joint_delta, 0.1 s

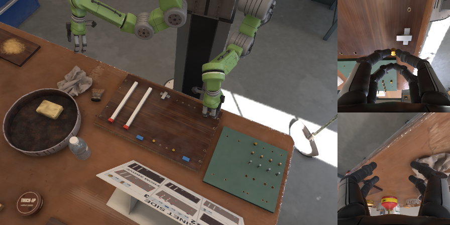R joints 78 -29 73 76 57 -129 -75, 216 -595 95, 24 -24 -94, 68 73 -1, 72, tips 18 -44 146, 18 44 146, -18 44 146, -18 -44 146. L joints -16 -47 91 72 56 -156 67, 390 158 99, 4 18 -98, -98 19 -1, 6, tips 18 9 146, 18 -12 146, -18 -5 146, -18 5 146. Torso joints 650. Base. Camera 983 112 1064, -48 -12 -87, -30 95 3

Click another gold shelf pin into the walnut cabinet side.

R500500497501498503497501t500500500i500500500m500500500r500500500 L406461505516530478639494t500483492i500524488m500525485r500475485 T502 B500500500
